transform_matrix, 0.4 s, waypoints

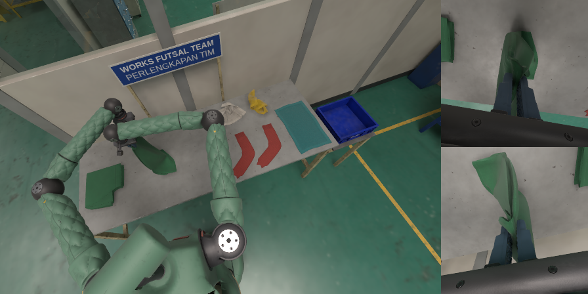R 760 129 1192, 17 -2 -98, 6 100 -1, 9. L 891 120 1190, -5 1 -100, -7 -100 0, 9. Base. Camera 45 -273 2160, 46 -8 -88, -33 -94 -9
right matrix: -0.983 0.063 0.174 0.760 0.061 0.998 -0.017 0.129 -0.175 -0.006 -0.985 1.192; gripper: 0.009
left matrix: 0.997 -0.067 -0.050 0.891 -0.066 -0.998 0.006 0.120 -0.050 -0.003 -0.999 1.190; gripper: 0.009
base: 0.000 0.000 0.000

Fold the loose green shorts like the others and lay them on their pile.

right matrix: -0.982 0.062 0.176 0.760 0.060 0.998 -0.014 0.177 -0.177 -0.003 -0.984 1.161; gripper: 0.005
left matrix: 0.997 -0.066 -0.047 0.892 -0.066 -0.998 0.008 0.168 -0.048 -0.005 -0.999 1.158; gripper: 0.004
